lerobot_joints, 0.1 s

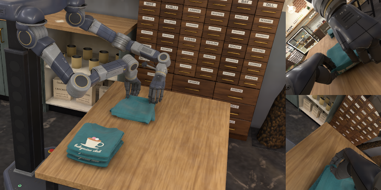R joints 5 55 -68 71 66 -73 -35, 455 88 833, 0 -16 -99, -2 99 -16, 0, tips 15 44 121, 22 59 125, 4 59 123, -13 56 122, -27 58 109. L joints 24 63 -69 43 105 -73 -84, 588 90 835, 0 -19 -98, -2 98 -19, 2, tips 16 -42 123, 22 -60 126, 4 -58 125, -12 -53 121, -28 -55 109. Torso joints 568. Base. Camera 897 -1461 1642, -20 87 -44, 96 27 9
{"right_j1.pos": 4.9, "right_j2.pos": 55.1, "right_j3.pos": -67.7, "right_j4.pos": 71.2, "right_j5.pos": 65.7, "right_j6.pos": -73.3, "right_j7.pos": -35.5, "right_grip.pos": 0, "right_thumb_x.pos": 15.3, "right_thumb_y.pos": 44.5, "right_thumb_z.pos": 121.3, "right_index_x.pos": 21.7, "right_index_y.pos": 58.8, "right_index_z.pos": 124.7, "right_middle_x.pos": 4.1, "right_middle_y.pos": 59.5, "right_middle_z.pos": 123.5, "right_ring_x.pos": -12.7, "right_ring_y.pos": 56.0, "right_ring_z.pos": 121.5, "right_little_x.pos": -27.5, "right_little_y.pos": 57.9, "right_little_z.pos": 109.3, "left_j1.pos": 24.2, "left_j2.pos": 62.9, "left_j3.pos": -69.4, "left_j4.pos": 42.5, "left_j5.pos": 105.0, "left_j6.pos": -72.8, "left_j7.pos": -84.2, "left_grip.pos": 2, "left_thumb_x.pos": 16.4, "left_thumb_y.pos": -41.9, "left_thumb_z.pos": 122.6, "left_index_x.pos": 21.7, "left_index_y.pos": -59.6, "left_index_z.pos": 125.6, "left_middle_x.pos": 3.9, "left_middle_y.pos": -58.4, "left_middle_z.pos": 125.3, "left_ring_x.pos": -12.3, "left_ring_y.pos": -53.3, "left_ring_z.pos": 121.4, "left_little_x.pos": -27.9, "left_little_y.pos": -54.7, "left_little_z.pos": 109.4, "t1.pos": 568.1, "forward.pos": 0.0, "left.pos": 0.0, "turn_left.pos": 0.0}

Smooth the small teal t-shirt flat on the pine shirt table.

{"right_j1.pos": 4.9, "right_j2.pos": 55.0, "right_j3.pos": -67.7, "right_j4.pos": 71.2, "right_j5.pos": 65.6, "right_j6.pos": -73.1, "right_j7.pos": -35.6, "right_grip.pos": 18, "right_thumb_x.pos": 15.3, "right_thumb_y.pos": 29.4, "right_thumb_z.pos": 123.8, "right_index_x.pos": 20.6, "right_index_y.pos": 66.3, "right_index_z.pos": 125.2, "right_middle_x.pos": 4.1, "right_middle_y.pos": 68.1, "right_middle_z.pos": 125.0, "right_ring_x.pos": -12.7, "right_ring_y.pos": 64.8, "right_ring_z.pos": 121.5, "right_little_x.pos": -28.0, "right_little_y.pos": 68.2, "right_little_z.pos": 109.3, "left_j1.pos": 24.1, "left_j2.pos": 62.9, "left_j3.pos": -69.4, "left_j4.pos": 42.3, "left_j5.pos": 105.0, "left_j6.pos": -72.9, "left_j7.pos": -84.3, "left_grip.pos": 16, "left_thumb_x.pos": 15.4, "left_thumb_y.pos": -29.9, "left_thumb_z.pos": 123.6, "left_index_x.pos": 20.7, "left_index_y.pos": -66.1, "left_index_z.pos": 125.1, "left_middle_x.pos": 3.9, "left_middle_y.pos": -67.1, "left_middle_z.pos": 124.8, "left_ring_x.pos": -12.3, "left_ring_y.pos": -67.6, "left_ring_z.pos": 122.0, "left_little_x.pos": -27.9, "left_little_y.pos": -68.5, "left_little_z.pos": 109.4, "t1.pos": 568.1, "forward.pos": 0.0, "left.pos": 0.1, "turn_left.pos": 0.0}
